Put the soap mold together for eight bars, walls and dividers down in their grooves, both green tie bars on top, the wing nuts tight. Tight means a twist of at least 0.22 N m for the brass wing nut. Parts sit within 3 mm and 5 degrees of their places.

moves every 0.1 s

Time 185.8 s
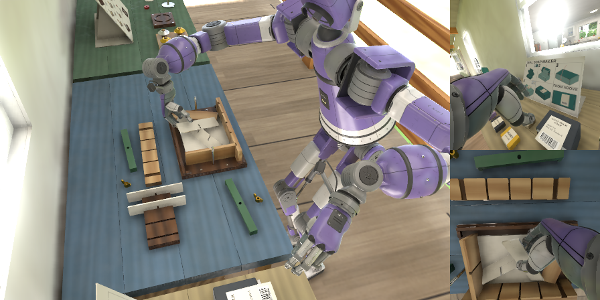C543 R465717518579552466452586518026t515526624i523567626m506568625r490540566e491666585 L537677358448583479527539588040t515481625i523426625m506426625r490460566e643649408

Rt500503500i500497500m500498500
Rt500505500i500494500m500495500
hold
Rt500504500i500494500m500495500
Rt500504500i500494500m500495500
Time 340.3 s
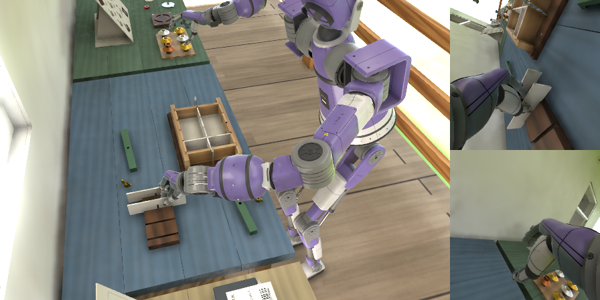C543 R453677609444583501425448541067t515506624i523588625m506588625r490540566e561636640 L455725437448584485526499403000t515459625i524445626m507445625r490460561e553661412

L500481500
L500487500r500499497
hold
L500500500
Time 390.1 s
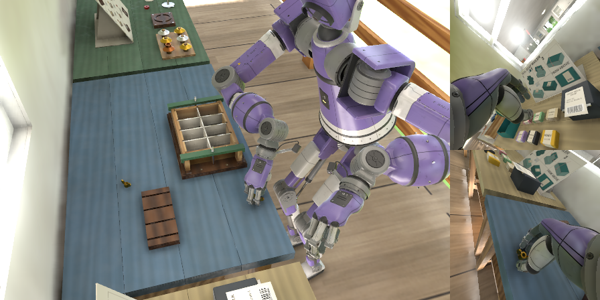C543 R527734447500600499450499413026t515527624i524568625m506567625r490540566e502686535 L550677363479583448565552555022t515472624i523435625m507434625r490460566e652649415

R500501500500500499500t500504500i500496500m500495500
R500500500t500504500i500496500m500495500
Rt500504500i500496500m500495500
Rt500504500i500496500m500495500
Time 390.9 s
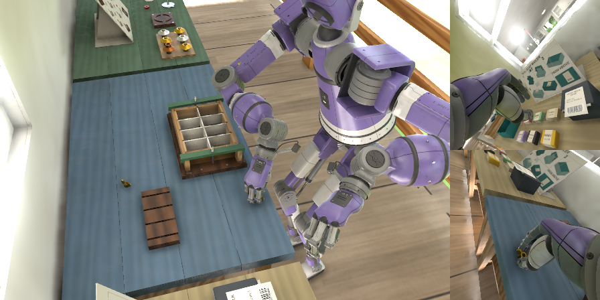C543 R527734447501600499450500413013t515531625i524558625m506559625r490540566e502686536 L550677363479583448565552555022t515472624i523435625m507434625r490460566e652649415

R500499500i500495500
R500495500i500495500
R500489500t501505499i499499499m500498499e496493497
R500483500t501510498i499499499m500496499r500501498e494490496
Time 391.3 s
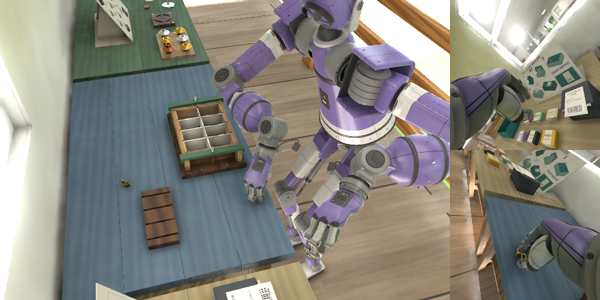C543 R527733447501600499450500413012t515530625i524554626m506559625r490540566e501685535 L550677363479583448565552555022t515472624i523435625m507434625r490460566e652649415

R500481500t501508498i499500499m500497499r500500497
R500486500t501507498i499497499m500497499r500500497
Rt500507498i499496499m500495498r500500497
Rt500509497i499495498r500500497
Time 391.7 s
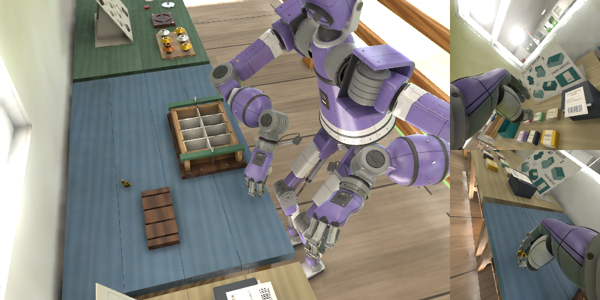C543 R527726447501600499450500413009t515533624i524555625m506559625r490540562e500682534 L550677363479582448565552555022t515472624i523435625m507434625r490460566e652649415

hold
Rt500509498m499495498r500498500
hold
Ri499497499
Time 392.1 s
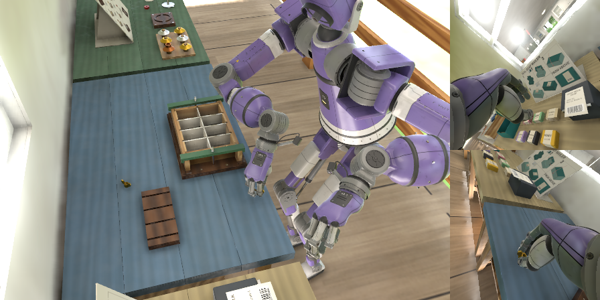C543 R527726447501600499450500413008t515533624i523554625m506559625r490539561e500682534 L550677363479582448565552555022t515472624i523435625m507434625r490460566e652649415

Rr500499501
Rr500499501
Rr500499501
hold
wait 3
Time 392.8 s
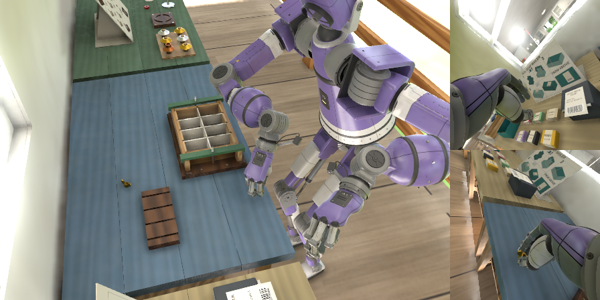C543 R527726447501600499450500413008t515534624i523555625m506559625r490537562e500682534 L550677363479583448565552555022t515472624i523435625m507434625r490460566e652649415

R500487500
R500472500
R498457501500499501500
R495452505500497501500e489473498
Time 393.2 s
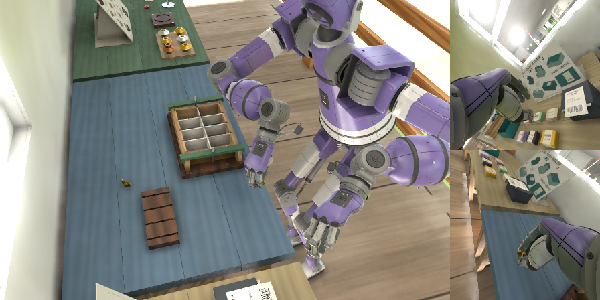C543 R526714447500600499451499413008t515534624i523555625m506559625r490537562e498678533 L551677363479582448565552555022t515472624i523435625m507434625r490460566e652649415

R488453513500493502500
R480463521501488503500
R473476528501484503500
R469486532500482503500
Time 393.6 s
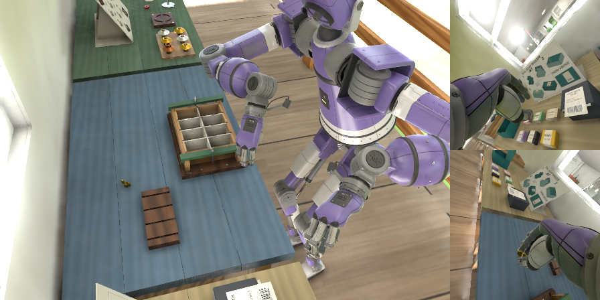C543 R517700456496600499468498405008t515534624i523555625m506559625r490537562e491668542 L550677363479583448565552555022t515472624i523435625m507434625r490460566e652649415

R468494533499481504500
R468497533499481504500
R468501533499481504500
R468504533499481504500e500492551
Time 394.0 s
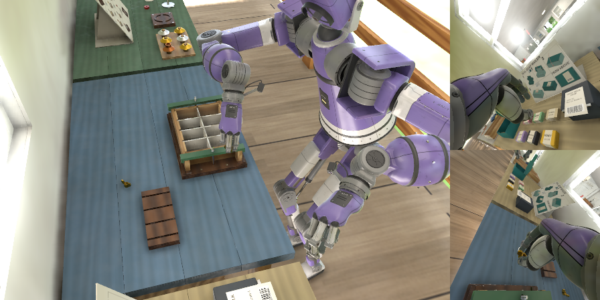C543 R503699470491599495495495400008t515534624i523555625m506559625r490537562e487666564 L550677363478582448565552555022t515472624i523435625m507434625r490460566e652649415

R468509534499481504500e504493548
R469512532499482503500
R476516525499486502500
R484519516499490502500
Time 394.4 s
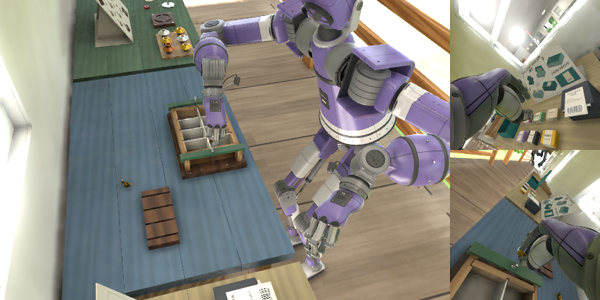C543 R492705481488599491518493402008t515534624i523555625m506559625r490537562e489664582 L550677364479582448565552555022t515472624i523435625m507434625r490460566e652649415

R492514508
hold
hold
hold
R499503500
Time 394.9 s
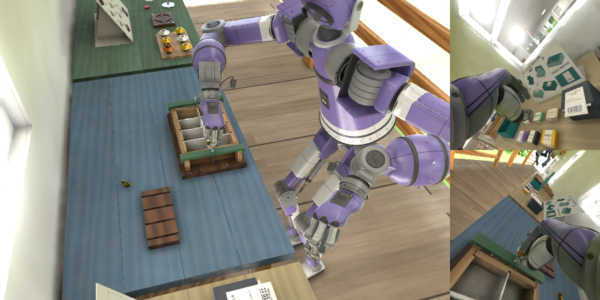C543 R490707483488599491520493402008t515534624i523555625m506559625r490537562e491666584 L551677363479583448565552555022t515472624i523435625m507434625r490460566e652649415

R499506500501499500500
R499508499
R500509499
R500510500
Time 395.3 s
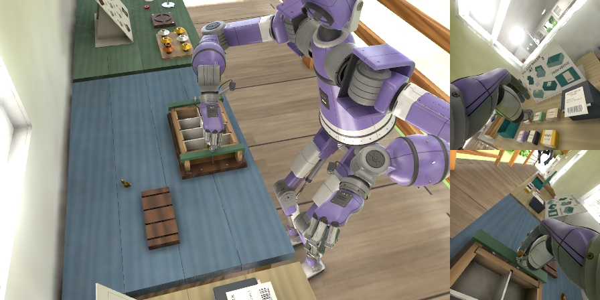C543 R490711482488599491521494402008t515534624i523555625m506559625r490537562e491667583 L551677363479583448565552555022t515472624i523435625m507434625r490460566e652649415

R500509500
R500506500
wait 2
Rt500504499i500499500m500497499r500499500
R500500500t501500500i500501500m500499500r500500499
Rt500499500m500501500r500501500
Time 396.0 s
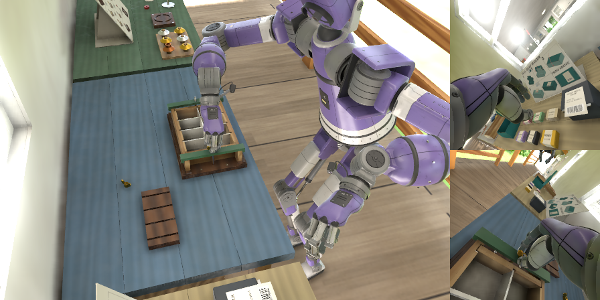C543 R490712483488599491521494402010t516533625i523555625m506559626r490537562e491668584 L551677363479583448565552555022t515472624i523435625m507434625r490460566e652649415

R500498500t500498500i500502500m500502500r500501500
R500491500t500498500i500502500m500503500
R499484501499498499500t500497500i500503500m500503500
R499486503497494496500t500494500i500510500m500507500r500501502
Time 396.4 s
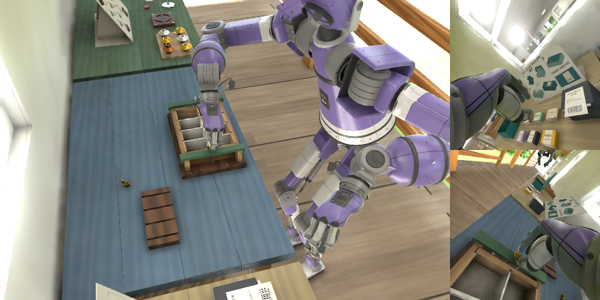C543 R490708483489599490523493403016t515530625i523558625m506563626r490538562e491667584 L551677363479582448565552555022t515472624i523435625m507434625r490460566e652649415

R498493505494490494500r500501503
R498498506493488493500r500502503
R497499506493488492500i500503501
R498499505493487492500r500501501
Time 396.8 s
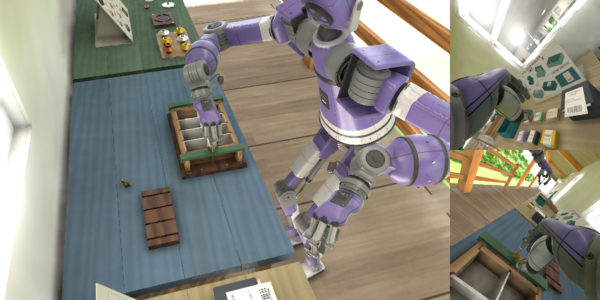C543 R490707485502598480538481409027t515526624i523567626m506568626r490540565e492668587 L550677363479582448565552555022t515472624i523435625m507434625r490460566e652649415

R498499505492487492500i500501500
R498500506492487492500
R498500506493488493500
R498500504494490494500
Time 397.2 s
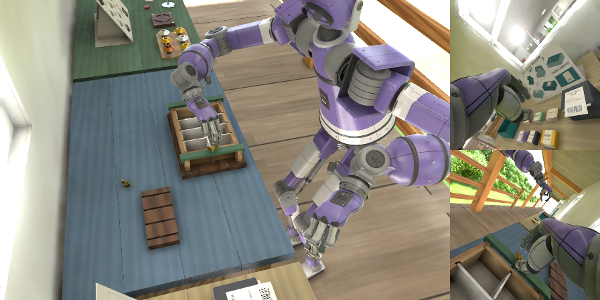C543 R490706487517594471551467420028t515525624i523568625m506568626r490540566e494673586 L550677363479583448565552555022t515472624i523435625m507434625r490460566e652649415

R499500503495493495500e500503495
R500500501498496498500
hold
R500501500
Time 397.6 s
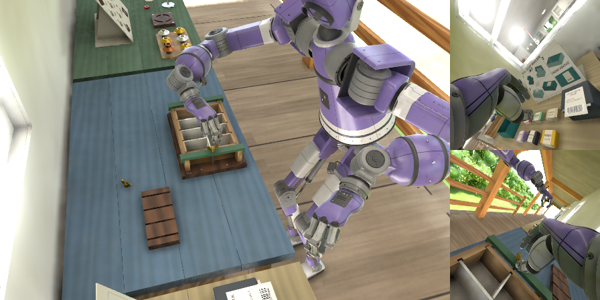C543 R490706487521593470553463424028t515525624i523568625m506568626r490540566e494674585 L551677363479583448565552555022t515472624i523435625m507434625r490460566e652649415

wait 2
Rt515506500i501511501m501505501r500500502
Rt538524492i503536498m501528504r500499516
Rt549543477i503559485m500559496r497525547
Rt536557462i502557475m498572480r494576547
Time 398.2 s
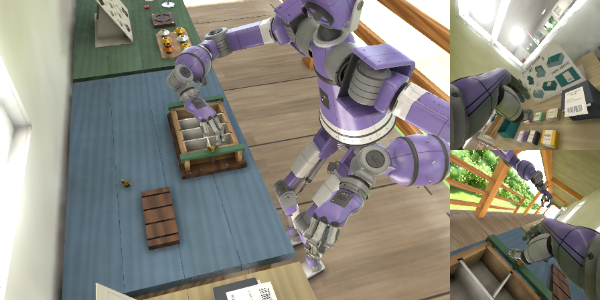C543 R490706487521593470553463424039t552546618i526603623m507597630r490540587e494674585 L550677363479583448565552555022t515472624i523435625m507434625r490460566e652649415

Rt504559455i500536478m498550478r493598518
Rm498523484r495581484
Rt490515488i500506494m499508492r499529486
Rt499498503i497494506m499498502r500505495
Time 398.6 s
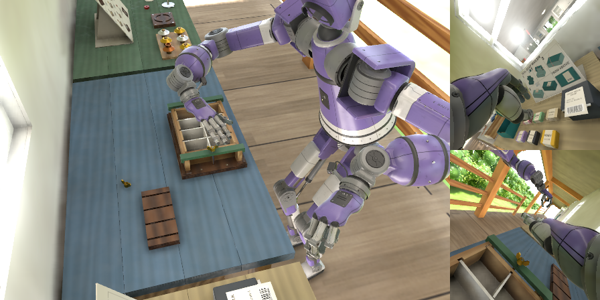C543 R490706487521593470553463424026t559603574i526639601m504648608r482640603e494674585 L550677363479583448565552555022t515472624i523435625m507434625r490460566e652649415

Rt498485511i491463524m499462518r501475514
Rt488472514i491430527m500413506r504433511
Rt475461508i495421515m502406469r507408478
Rt468457496i499444501m503438450r506429453
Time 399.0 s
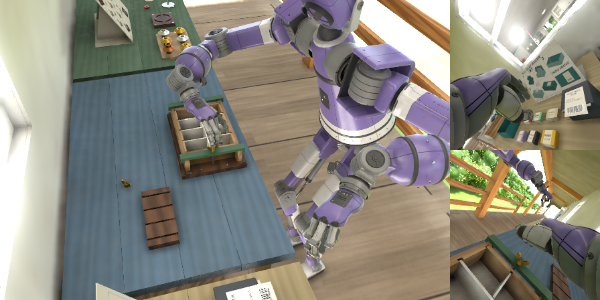C543 R490706487521593470553463424000t547576589i517576629m504564613r486570615e494674585 L550677363479583448565552555022t515472624i523435625m507434625r490460566e652649415

Rt476471492m502479462r504470453
Rt486483494i500490497
Ri500497499m500499496r500500492
R500500500500499500500t497498499r500500497
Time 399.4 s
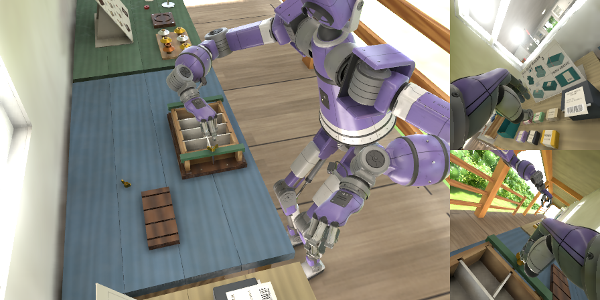C543 R489706487521593470553463424000t523546581i517549625m506543575r490540568e494674585 L550677363479583448565552555022t515472624i523435625m507434625r490460566e652649415

R500500500500496499500t498498499i500498500
R500501499500492499500i500499500
R499501499500489500500
R499501499500488500500
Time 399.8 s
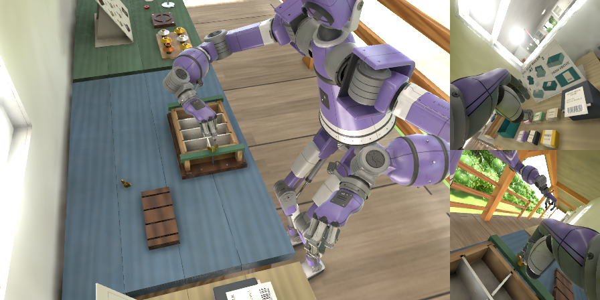C543 R490707487525593472560462430000t521544580i517548624m506543575r490540566e493674581 L551677363479583448565552555022t515472624i523435625m507434625r490460566e652649415

R499501499500488500500
R500502499500487500500
R500502499500487500500
R500502499500487500500
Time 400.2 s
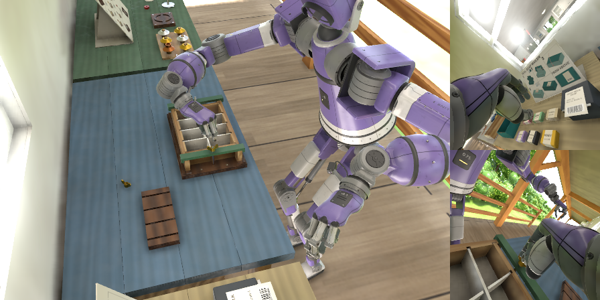C543 R490707487530592476572462442000t521544580i517548625m506543575r490540566e491674573 L550677363479583448565552555022t515472624i523435625m507434625r490460566e652649415

R500502499500487500500
R499502499500487500500
R499503499500488500500
R500504499501488500500
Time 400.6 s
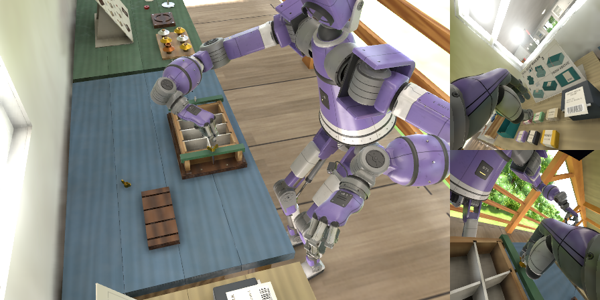C543 R489708487534592482581461457000t521544580i517548625m506543575r490540566e490673564 L550677363479583448565552555022t515472624i523435625m507434625r490460566e652649415

R500505499501489500500
R500507499500491501500
R500507499500492501500
R501506498500493500500
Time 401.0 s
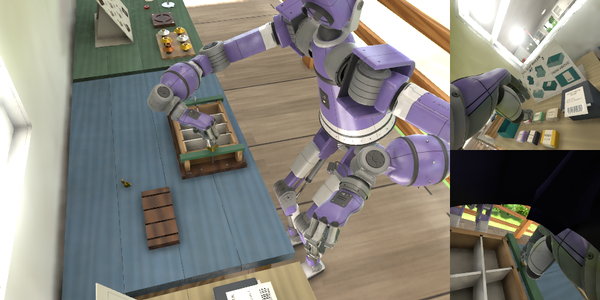C543 R490711487536593487587462468000t521544580i517548625m506543575r490540566e490673557 L550677363479583448565552555022t515472624i523435625m507434625r490460566e652649415

R507504493500495500500e500498490
R512503487
R508500481
R499500479
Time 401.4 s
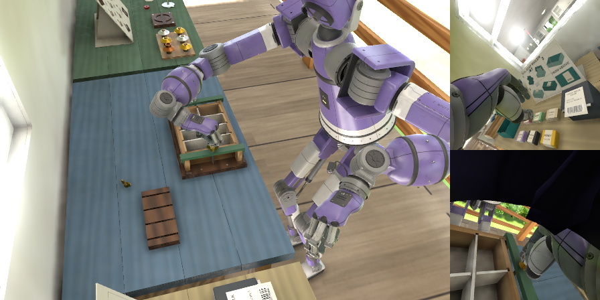C543 R493712482536593489588462472000t521544580i518545624m506543575r490540566e491673552 L550677364479582448565552555022t515472624i523435625m507434625r490460566e652649415

R488500482i499503501
R480501489i499503501
R478500502i500501500
R482500512
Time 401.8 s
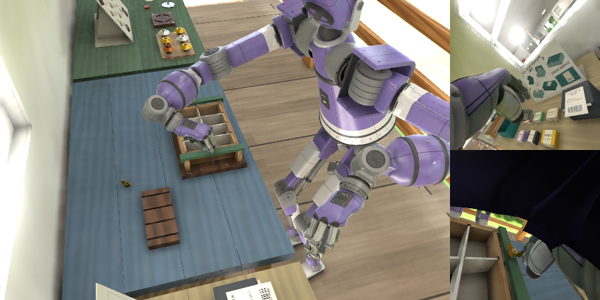C543 R488712477537592488588462472000t521544580i517551626m506543575r490540566e492670542 L551677363479583448565552555022t515472624i523435625m507434625r490460566e652649415

R490501520i501497499
R500501522
R511501518
R519500511e498507528
